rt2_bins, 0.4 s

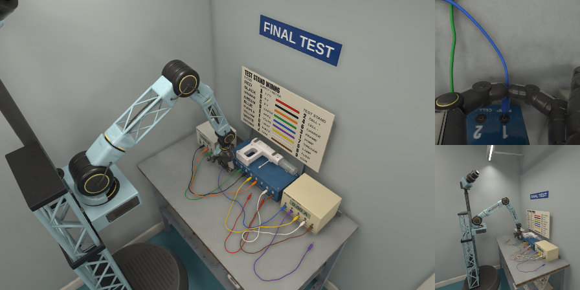R 711 -24 30, 2 6 -100, -2 100 6, 0, tips 0 -12 158, 30 108 171, 0 8 160, -30 83 178. Camera -34 -911 1326, 45 56 -69, 76 -65 -4

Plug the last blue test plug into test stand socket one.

0 133 128 125 128 128 128 255 128 128 128 128 128 128 128 128 128 128 128 128
